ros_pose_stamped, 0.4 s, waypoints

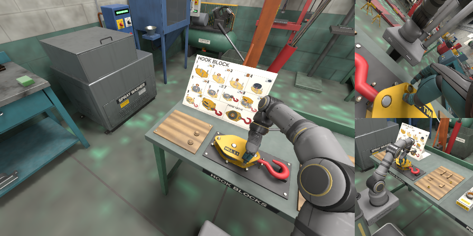R 426 139 63, 0 0 -100, -100 8 0, 15, tips 13 20 104, 13 59 105, 5 36 62. Base. Camera 9 203 590, 61 38 -70, 53 -85 0
pose: {position: {x: 0.4262, y: 0.1385, z: 0.0631}, orientation: {x: -0.678, y: 0.735, z: 0.001, w: 0.001}}
gripper: {position: 0.0153}
thumb: {thumb_x: 0.0132, thumb_y: 0.0197, thumb_z: 0.1042}
index: {index_x: 0.0131, index_y: 0.0591, index_z: 0.1052}
middle: {middle_x: 0.0052, middle_y: 0.0360, middle_z: 0.0618}
base: {forward: 0.0000, left: 0.0000, turn_left: 0.000}

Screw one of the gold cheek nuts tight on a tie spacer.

pose: {position: {x: 0.4269, y: 0.1389, z: 0.0624}, orientation: {x: -0.646, y: 0.763, z: 0.001, w: 0.001}}
gripper: {position: 0.0061}
thumb: {thumb_x: 0.0132, thumb_y: 0.0262, thumb_z: 0.1043}
index: {index_x: 0.0131, index_y: 0.0516, index_z: 0.1053}
middle: {middle_x: 0.0054, middle_y: 0.0361, middle_z: 0.0622}
base: {forward: 0.0001, left: -0.0001, turn_left: 0.000}
